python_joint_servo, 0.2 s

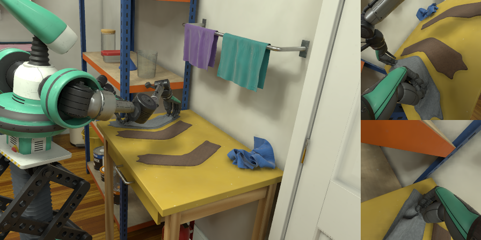R joints 77 8 -60 47 40 -61 28, 719 -52 879, 0 0 -100, 99 14 0, 0, tips 14 57 116, 21 49 122, 4 56 124, -12 58 122, -28 61 109. L joints 53 41 -54 115 54 -68 12, 471 43 880, 1 0 -100, -66 75 -1, 0, tips 14 -44 122, 22 -55 125, 4 -58 125, -12 -58 122, -28 -59 110. Torso joints 238. Base. Camera -516 -1087 1515, 73 57 -38, 63 -77 7
right.servo_j([1.340, 0.141, -1.045, 0.828, 0.698, -1.065, 0.495])
right.gripper.move(0.000)
right.move_thumb(0.014, 0.057, 0.116)
right.move_index(0.021, 0.049, 0.122)
right.move_middle(0.004, 0.056, 0.124)
right.move_ring(-0.012, 0.058, 0.122)
right.move_little(-0.028, 0.061, 0.109)
left.servo_j([0.924, 0.719, -0.950, 2.014, 0.937, -1.193, 0.203])
left.gripper.move(0.000)
left.move_thumb(0.014, -0.044, 0.122)
left.move_index(0.022, -0.055, 0.125)
left.move_middle(0.004, -0.058, 0.125)
left.move_ring(-0.012, -0.058, 0.122)
left.move_little(-0.028, -0.059, 0.110)
torso.move(0.238)
base.move(0.000, 0.000, 0.000)

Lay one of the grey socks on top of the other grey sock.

right.servo_j([1.348, 0.126, -1.043, 0.795, 0.701, -1.053, 0.483])
right.gripper.move(0.014)
right.move_thumb(0.015, 0.031, 0.124)
right.move_index(0.021, 0.063, 0.125)
right.move_middle(0.005, 0.065, 0.125)
right.move_ring(-0.012, 0.064, 0.122)
right.move_little(-0.028, 0.065, 0.109)
left.servo_j([0.918, 0.728, -0.949, 2.022, 0.939, -1.190, 0.202])
left.gripper.move(0.022)
left.move_thumb(0.016, -0.025, 0.125)
left.move_index(0.021, -0.066, 0.126)
left.move_middle(0.005, -0.065, 0.125)
left.move_ring(-0.012, -0.063, 0.122)
left.move_little(-0.028, -0.065, 0.110)
